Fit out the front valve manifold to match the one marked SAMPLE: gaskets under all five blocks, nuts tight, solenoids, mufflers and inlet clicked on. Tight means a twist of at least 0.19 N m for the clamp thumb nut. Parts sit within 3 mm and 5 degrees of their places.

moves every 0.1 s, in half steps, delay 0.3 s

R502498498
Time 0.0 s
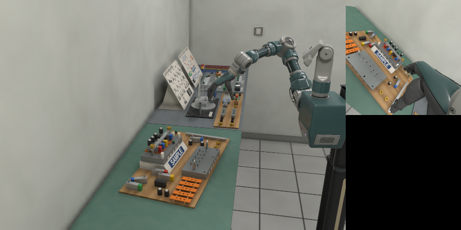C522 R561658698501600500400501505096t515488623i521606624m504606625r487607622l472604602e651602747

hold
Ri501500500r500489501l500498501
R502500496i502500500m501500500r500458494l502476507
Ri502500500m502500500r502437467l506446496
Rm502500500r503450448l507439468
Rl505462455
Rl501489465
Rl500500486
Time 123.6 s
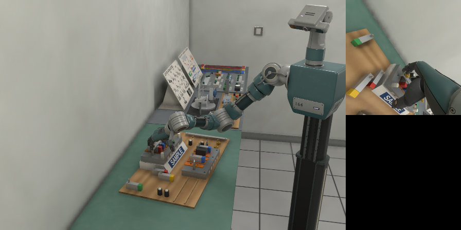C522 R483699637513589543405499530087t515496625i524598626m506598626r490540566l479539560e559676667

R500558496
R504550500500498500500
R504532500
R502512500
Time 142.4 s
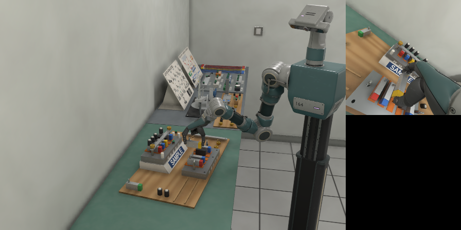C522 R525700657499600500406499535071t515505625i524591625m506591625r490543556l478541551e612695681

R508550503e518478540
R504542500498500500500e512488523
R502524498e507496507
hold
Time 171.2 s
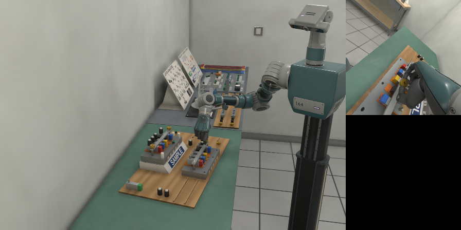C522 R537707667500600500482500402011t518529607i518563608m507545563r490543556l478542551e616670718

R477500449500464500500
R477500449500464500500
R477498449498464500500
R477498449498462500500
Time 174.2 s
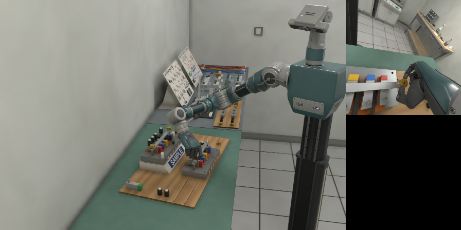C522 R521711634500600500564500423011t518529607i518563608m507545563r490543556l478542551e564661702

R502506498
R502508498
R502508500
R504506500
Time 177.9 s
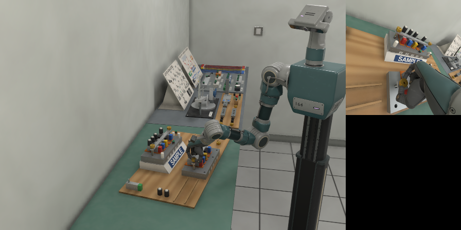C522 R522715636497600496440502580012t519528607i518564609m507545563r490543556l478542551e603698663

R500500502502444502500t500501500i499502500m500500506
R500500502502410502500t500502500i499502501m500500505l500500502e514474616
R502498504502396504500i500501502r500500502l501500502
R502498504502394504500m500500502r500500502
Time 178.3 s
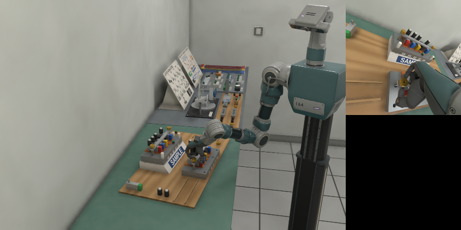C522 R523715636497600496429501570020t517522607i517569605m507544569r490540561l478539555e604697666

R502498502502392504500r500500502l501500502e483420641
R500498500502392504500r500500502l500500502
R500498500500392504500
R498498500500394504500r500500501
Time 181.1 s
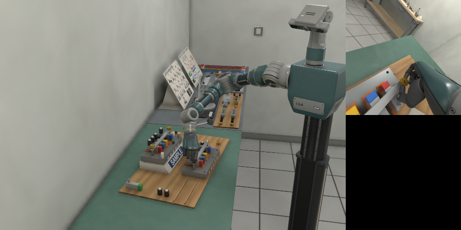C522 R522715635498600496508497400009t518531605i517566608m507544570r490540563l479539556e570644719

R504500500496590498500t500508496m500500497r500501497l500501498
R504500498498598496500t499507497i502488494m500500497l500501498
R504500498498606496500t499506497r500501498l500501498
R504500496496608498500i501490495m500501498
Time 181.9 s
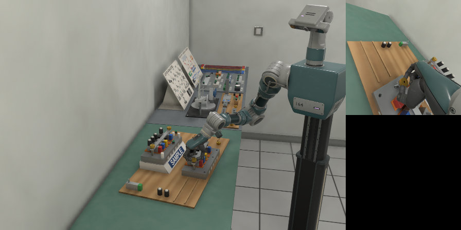C522 R522715636497600495401497490010t517530605i517565608m507545563r490541557l478541551e605683702

R502498496500596496500
R502498496500564498500i501493497
R502498496500530500500t501506498r500501500
R504498498500510500500t501505498
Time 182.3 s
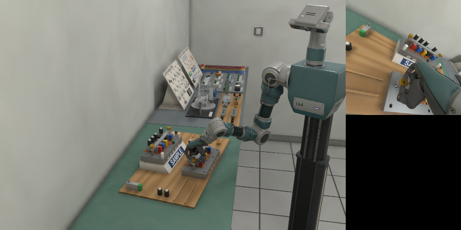C522 R522715636497600495419501558010t517530606i518565607m507545563r490542556l478542551e606697672

hold
R502498498i501493497
hold
R502498498500496500500t501503499i501495498
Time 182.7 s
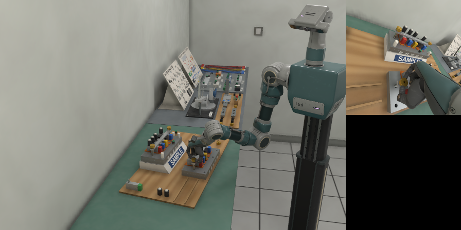C522 R523715636497600495441502581010t517530606i518565608m507545563r490543556l478542551e604698661

R502498498500492500500t500501500i500499500e494498515
R502498500502488500500t500499500i500501500
R502498500502484500500t500498500i500501500
R502498500500470502500t500497500i500502499
R500500502502436502500
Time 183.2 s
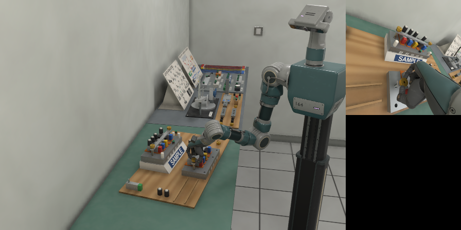C522 R523715636497600495440502580011t517530606i518566608m507545563r490543556l478542551e603698662

R500500504502408504500t499497500i499503500e515472622
R502500504502396504500t499497500m500500501r500499501l500500501
R502498504502392504500t500498500i500501500m500499505r500498503l501498503
R500498502502392504500m500499506r500497504l501497504
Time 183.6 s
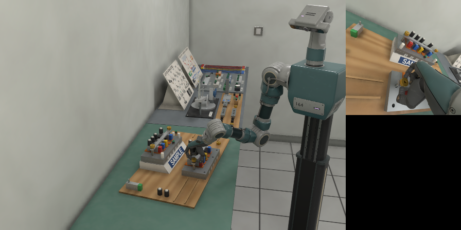C522 R523715636497600496426501568014t517527606i517568608m507545563r490543556l478542551e605697671

R500498500502394504500m500500506r500499506l500499504
R498498500500394504500t500499500m500500506r500499505l500499502
R498496502500396504500m499499505r500499503l500500502
R498496502500406504500r500500502
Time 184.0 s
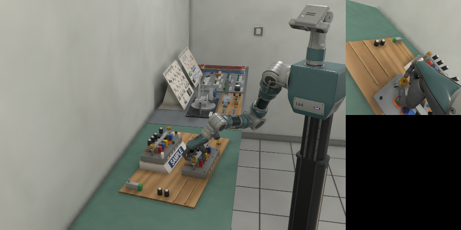C522 R522715637498600497401497487018t517524606i517570608m507544567r490541559l478540554e604685700

R498496500500416504500r500500502l501500502
R496496498500420504500e416402513
R496498498502422504500l501500502
R498498498502420504500r500500501e450488477
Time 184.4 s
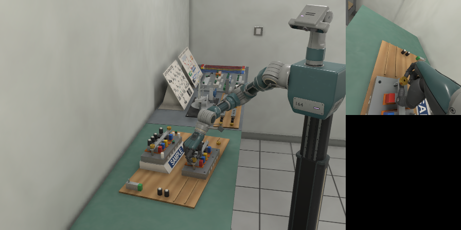C522 R522715636498600497437496422018t517524606i517570608m506543573r490540564l478539557e588658721

R500498496502410502500e456522461
R503496494502400502500
R500496496502396504500
R500498498504398504500t500501500i500498500
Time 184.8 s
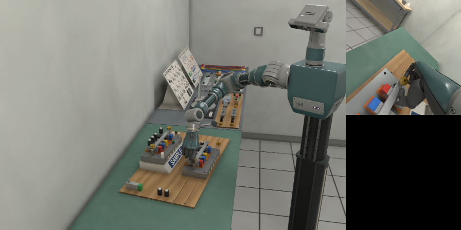C522 R521715636497600497493497400018t517524606i517570608m506543574r490540566l479539559e574645721

R502498498504422502500t501505500i501495500
R502498498502454502500
R504498500500476502500i499500500
R504500502500486500500t500502500i499501500
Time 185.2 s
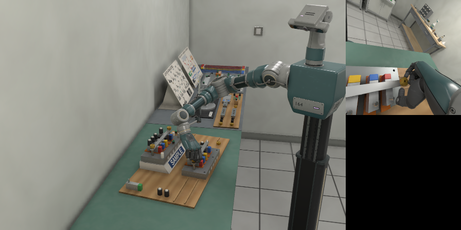C522 R521715635497600496563499422018t517524606i517570608m506543574r490540566l479539559e560647709

R502500502500502500500
R502500500500520500500i501498499
R504500502500550498500t500504498i501491497m501500499r500500498l500500499
R502500504498580498500t501512494i503484493m501500497r500500497l500500497
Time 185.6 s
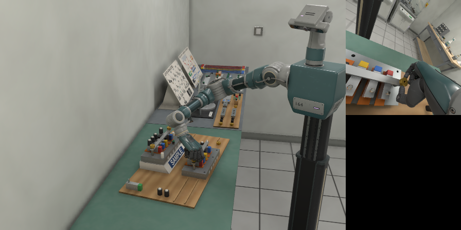C522 R521715635497600495579500439012t518528606i517568608m506543574r490540566l479539559e557649704

R502498504496598498500t502518491i504480489r500500497
R499498506496606498500t502513494i503484492m500500497r500500497l501501497
R499498506496602498500t501514494i503483492m500500497r500500497
R502498504496590498500t501513494i503483492m500500497r500500497l501501498e560510537
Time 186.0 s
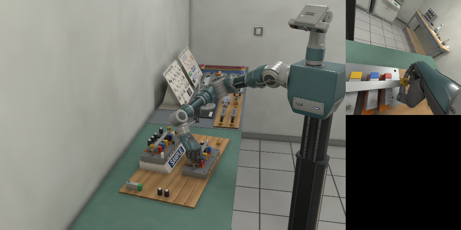C522 R522715635497600496555498416009t517531605i517566607m506543572r490540564l479539558e562646711

R502500504496580498500t500511495i503485492m500500497r500500497l500500498e558524524
R502500502496578498500t500509496i503486493m500500497l500500498e561542513
R502500502498580498500t500508496i503487493m500500497r500501497l500500498
R502500500498584498500t500507497i502488494m500500497l500501498
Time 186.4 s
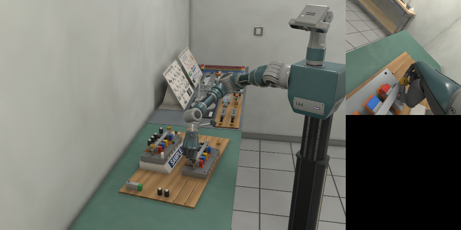C522 R522715635497600496485496401008t518532606i517567608m507543568r490540561l479540555e575645721

R504500500496594498500t499506497m500501498
R504500498496604496500i501489495r500501499l500501499
R504500498498608496500m500501499
R504500498498608496500i502490495m500501499r500501499
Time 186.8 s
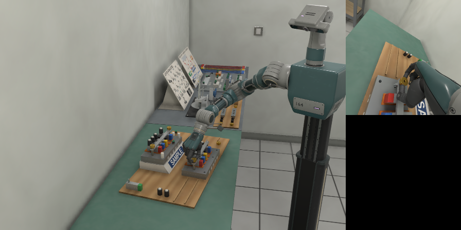C522 R522715636497600496432496427008t519531606i518566608m507543565r490541558l479541552e589659721

R504500498498608498500t500506498i502491496r499501499
R502500498498608498500r499502499
R502498498498608496500e489548360
R502498496498598496500i500493497
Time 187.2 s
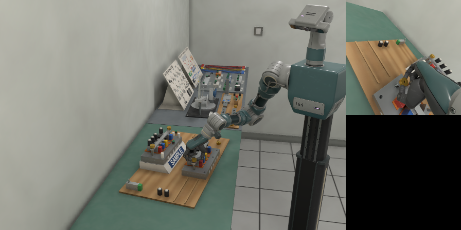C522 R522715636498600495400498499010t518530606i518565608m507545563r490541557l478542551e604686698

R502498496500566498500
R502498498502532498500t501506498
R504498500502512498500t501505498
R502498500500502500500
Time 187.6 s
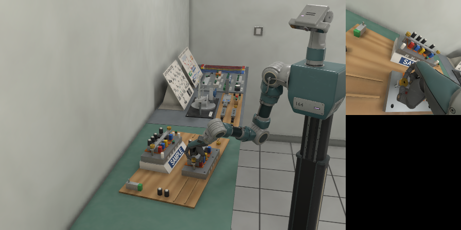C522 R522716636497600495429501570010t517530606i518565608m507545563r490543556l478542551e604697669

Rt500504498i501494497
Rt500505498i501493497
Rt500503499i501496498
R502498500500496500500t500501500i500499500
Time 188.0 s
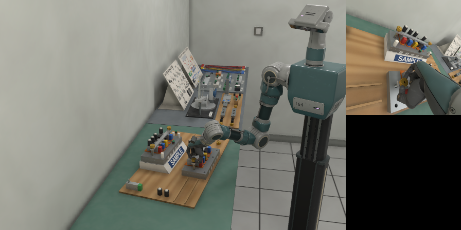C522 R523716636497600496441502581010t517530606i517565608m507545563r490543556l478542551e603698663

R502496500500490500500t500499500i500501500
R502496500500486500500t500498500i500501500
R502498500500474502500t500498500i500502500
R502500502502442502500t500497500i500502500e509486579
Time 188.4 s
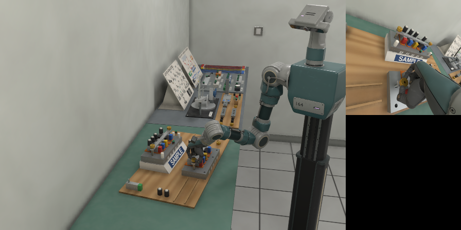C522 R522716636497600496439502580011t517530606i517566608m507545563r490543556l478542551e603698663

R502500504504410504500t500497500i500503500
R502500504502396504500t500497500m500499502r500499501l500499501
R502498504502394504500m500499506r500499502
R500498502502394504500m500498507r500498506l501498505e479418639
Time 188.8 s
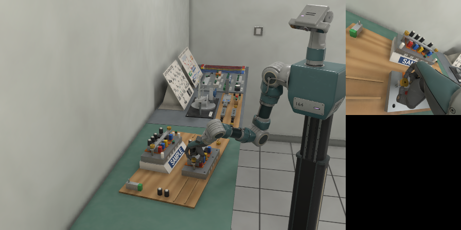C522 R522715636497600496427501568014t517528606i517568608m507545563r490543556l478542551e604696672

R500498500500392504500t500499500m500499507r500499504l501499504
R500498500500392504500m500500505r500499507
R498496502500396504500m500501504l501499503
R498496502500408504500r500499503
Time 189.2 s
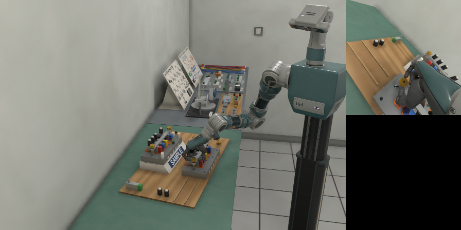C522 R522715636497600497401497489017t517525606i517570608m507543568r490542558l478540553e603684701

R496496500500418504500r500500502l500499502e412380537
R496498500502422504500l500500502
R496498498502424504500e432438493
R498498498502426502500e458494477
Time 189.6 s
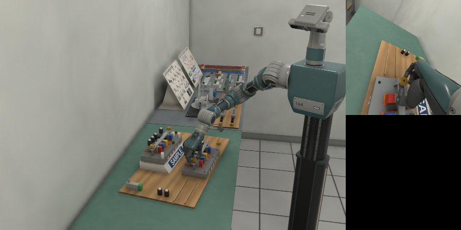C522 R522715636498600497431496428018t517524606i517570608m507543573r490540565l479539557e587656722

R500498496502416502500e463522466
R503498494502402504500
R503496494502398504500
R502496496504400502500
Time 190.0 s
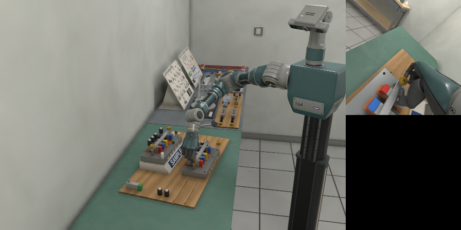C522 R521715636497600497489497401018t517524606i517570608m507544574r490540566l479539559e573644721

R502498498504400502500
R504498498504400504500
R506498499504410504500t500504500i500495500
R504498498502438502500t500505500
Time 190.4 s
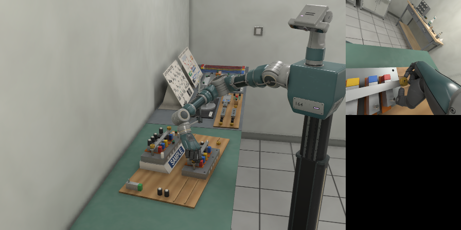C522 R521715635497600496558498419018t517524606i517570608m507544574r490540566l479539559e560645710

R504500498502464500500i500495500
R504500502502480500500i500500499
R504500502502494500500t500501500i500501499
R502500502500512500500t500502500
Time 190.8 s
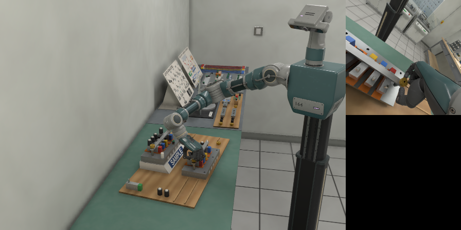C522 R521715634497600495595501468014t517527606i517568608m507544574r490540566l479539559e553650698

R502500500500536500500t500501499i501494499r500500499
R502500502498568500500t501507496i502487495m500500497r500500497l500501498
R500500502496590498500t502514493i504482491l501500497e527460563
R498500504496594498500i503484492m500500497r500500497l501501497
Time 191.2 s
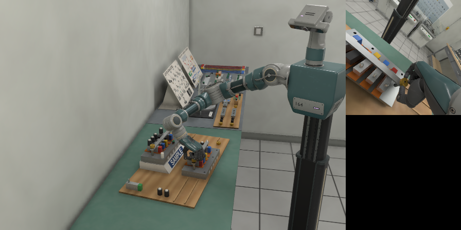C522 R521715635498600496596501473012t517529606i517568608m507544574r490540566l479539559e553651697

R498500504498592498500m500500497r500500497l501501498e552490558
R499500506498596498500t501512495i500484493m500500497r500500497l501500498e574522556
R499500506496604498500t500510495i502485493m500500497r500500497l500500498
R499500506496600498500t500509496i503486493m500500497r500500497l500500498
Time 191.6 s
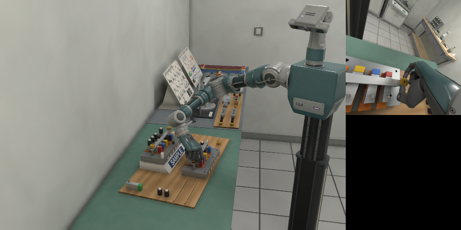C522 R522715634497600496566499424009t518531605i520566608m507544571r490540563l479539557e558644708

R500502504496590498500t499508497i502487494m500500497l500500498e565516533
R500502504496582498500t499506497i502488494m500500497r500501497l500501498
R502502504496580498500t499506498i502489495m500500497l500501498e563546509
R502502502498580498500t499505498m500501498
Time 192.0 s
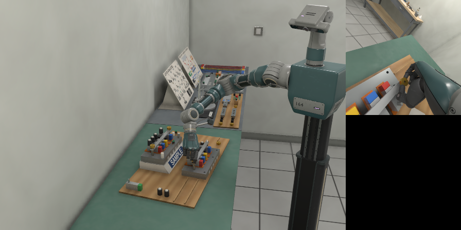C522 R522715635497600496499496400009t519531605i517566608m507544567r490540560l479540554e573646720

R502500502498586498500i502490495r500501499l500501499
R504502500496596496500i501490496m500501499
R504502500496606496500t499505499i501491496r500501499
R504502498498610496500r500501499
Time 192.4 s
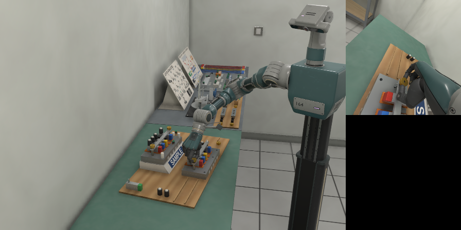C522 R522715636497600496442495419009t518531605i518566608m507544563r490541557l478541552e586656722

R504500498498610496500t499505498
R504500498498608496500t500505498
R504500498500608496500i501493497
R502500498500608496500t500504498e485544360
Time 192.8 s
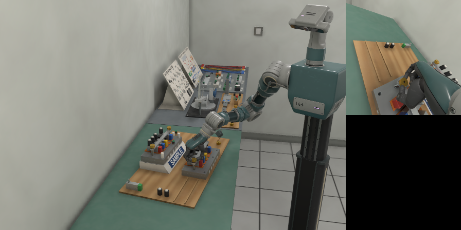C522 R522715636497600495402497482010t518530606i518565608m507545563r490542556l478542551e603682703

R502498496498594498500
R502498496500560498500i501494497
R502498498500528498500
hold
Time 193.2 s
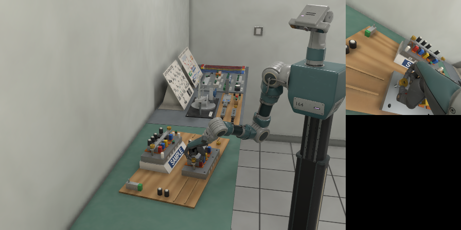C522 R522715636497600495420500560011t518529606i518564607m507545563r490543556l478542551e605696673

Rt500504499i501494498
Rt501501499i501496498
Rt500501500i500497499m500499501r500500501l501500501
Rm500499502r500500502
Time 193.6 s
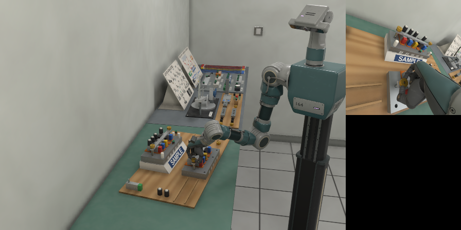C522 R522716636497600496441502580011t517530606i518565607m507545563r490543556l478542551e603698662

Rm500499503l501499502
R502500498
hold
Rt501502499i501496498
Rt501503499i501495498
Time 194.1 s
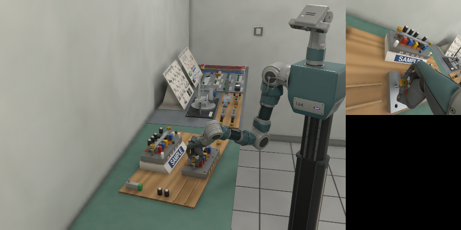C522 R522715636497600496440502580011t517529607i517565608m507544565r490542558l479541553e603698662

Rm500501499r499500499l500501499
Rt501504499
R502498498500496500500t500501499i500498499r500500499
R502498498500492500500t500499500i500501500m500499501r501500501l500499501
R502498498500488502500t500498500i500501500
R502498500502482502500t500497500i500502500
R502498502502454502500t500497500i500502500e507490563
R502500504502418502500t500497500i500503500
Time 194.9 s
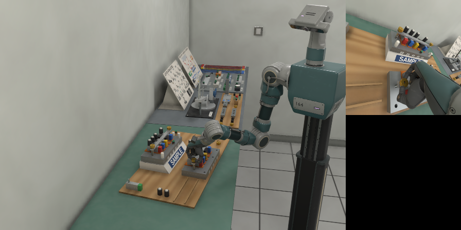C522 R522715636497600496438502578011t517529606i517566608m507545565r490542557l478541552e603698663

R502500504502400504500t500497500m500500501r500500501l501500501
R502500504502396504500m500500505r499499502l501499503e501446639
R502498502502394504500t500499500m500500506r499500503l500499504
R502498502502394504500m500500506r499500503l500499504
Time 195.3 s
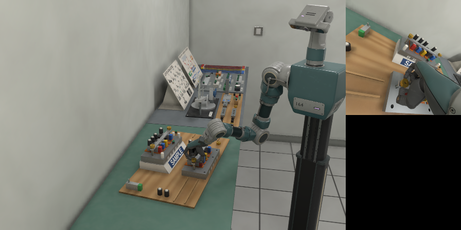C522 R522715636497600496414500552016t517525606i517568608m507544566r491542558l478541553e605696676

R500498502500394504500r500500502l500499503
R498496502500394504500r500500502l500500502
R498494502500402504500m500500501r500500502
R498496500500412504500l500500501
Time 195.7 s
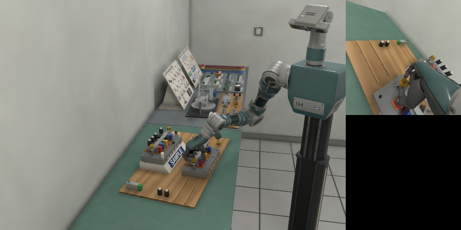C522 R522716636497600497403497476018t517523606i517570608m507544572r490542562l479539557e602681704

R496498500502416504500r500499501e411392521
R496498498502420504500r500499501
R496496498502422504500e446472482
R498498498502416504500r500499501e459516467
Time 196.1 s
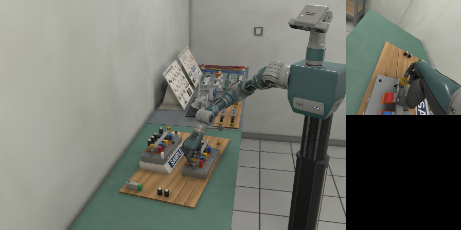C522 R522715636498600497445496417018t517523606i517570608m507544574r490542564l478539559e585654722

R503498494502404502500
R503496494502398502500
R500496496504396504500
R502498496504398504500
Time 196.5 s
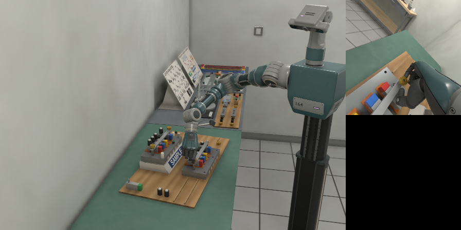C522 R521715636497600497503497400019t517523606i517570608m507544574r490541565l478539559e572646719

R504498498504398502500
R504498498504412502500t500505500i500495500
R504498498502442502500
R504500500502468502500i500500499
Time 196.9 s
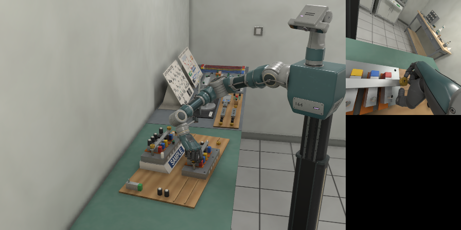C522 R521715635497600496564499424019t517523606i517570608m507544574r490540566l478539559e558647707

R504500502502482500500t501502500i500501499
R502500502502496500500
R502500500500512500500t500502500
R502498500498538500500t500502499i501495499
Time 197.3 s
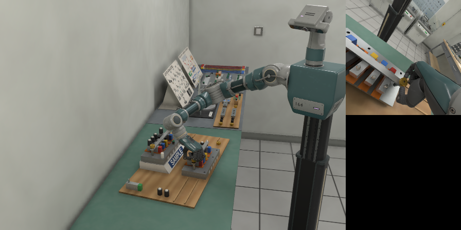C522 R521715634497600495595502470013t517528606i517568608m507544574r490540566l478539559e553651697

R502498502498572498500t500510495i502487495m500500497r500500497l501501498
R502500504498594498500t502518491i504480490
R500500504496600498500t502516492i503482491m500500497r500500497l501501497
R499500506496600498500t503517492m500500497r500500497e555482564
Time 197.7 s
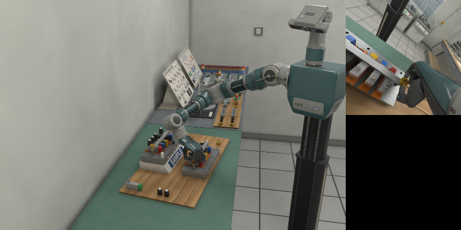C522 R521715635497600496594501466012t517530606i517569607m507544574r490540566l478539559e554651699

R500500504496604498500t502516493m500500497l500500498
R500500504496606498500t501514493i503483491m500500497r500500497l500500498
R500500504496598498500t500513494i503484492m500500497l500500498e566510541
R502500502496586498500t500511495m500500497r500501497l500501498e576548524
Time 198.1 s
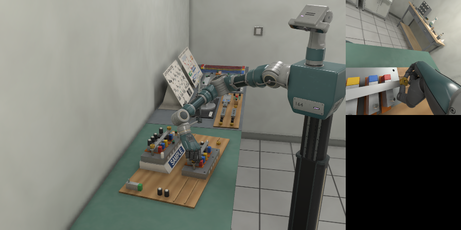C522 R521715635497600496552498415009t518532605i517567607m507544571r490540563l479540557e563645713

R502500500496582498500t500510496i503486493m500500497l500501498e588580505
R502502500496584498500t499509496m500500497r500501498l500501498
R502502498496588498500i502487494m500501498r500501498l500501498e586602467
R502502496496596496500t499508496i502488494
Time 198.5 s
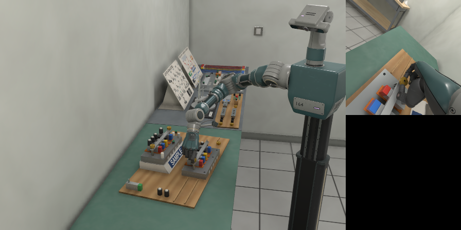C522 R522715635497600497481496402008t519532605i517567608m507544567r490540559l479540554e578648722

R502502496496602496500m500501499r500501499
R502502496498606498500t500508497i502490495r500502499
R502500496498608496500i501491496
R502500496498608496500t500508498i501492496
